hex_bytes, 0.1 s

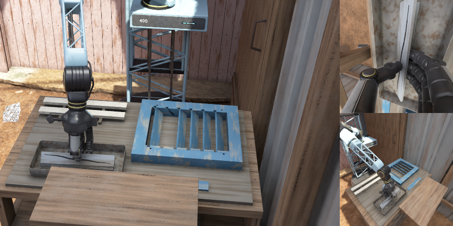R -269 1066 1182, -1 95 -30, 3 30 95, 2, tips 0 3 168, 30 28 181, 0 29 181, -30 28 181. Camera 1866, 2 59 81, 100 -4 0

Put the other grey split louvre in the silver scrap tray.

800800800800800800F99800800800800800800800800800800800800
